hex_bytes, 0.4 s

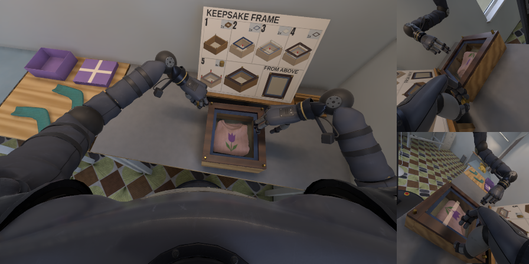R 256 548 251, -5 100 1, -99 -5 13, 37, tips 15 21 124, 24 73 125, 7 72 125, -10 40 66, -21 39 60. L -2 582 392, 11 99 11, -88 5 47, 7, tips 15 -34 124, 24 -55 125, 6 -58 125, -10 -43 56, -22 -42 51. Base. Head 0 66. Camera 1467, 0 91 41, 100 0 0

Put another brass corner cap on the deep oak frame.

8008008008008008009E18008008008008008008008008008008008008008008007927466D7800800800FFF800800800800800800800800800800800800800800800800800800800800
